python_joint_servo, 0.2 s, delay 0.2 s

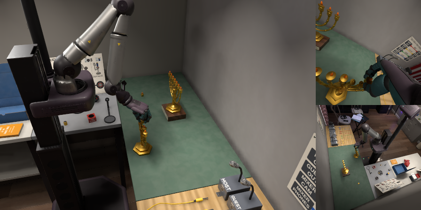R joints -9 50 -24 145 -8 -53 25, 370 -78 242, 7 -2 -100, 95 -30 8, 11, tips 15 34 124, 24 57 125, 6 61 125, -10 43 56, -22 42 51. Torso joints 884. Base. Camera 205 -1037 1024, 20 79 -58, 97 -24 0
arm.servo_j([-0.153, 0.864, -0.411, 2.524, -0.140, -0.923, 0.430])
arm.gripper.move(0.011)
arm.move_thumb(0.015, 0.034, 0.124)
arm.move_index(0.024, 0.057, 0.125)
arm.move_middle(0.006, 0.061, 0.125)
arm.move_ring(-0.010, 0.043, 0.056)
arm.move_little(-0.022, 0.042, 0.051)
torso.move(0.884)
base.move(0.000, 0.000, 0.000)

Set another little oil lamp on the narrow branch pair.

arm.servo_j([-0.155, 0.895, -0.399, 2.513, -0.115, -0.935, 0.435])
arm.gripper.move(0.000)
arm.move_thumb(0.015, 0.042, 0.122)
arm.move_index(0.023, 0.054, 0.124)
arm.move_middle(0.006, 0.056, 0.123)
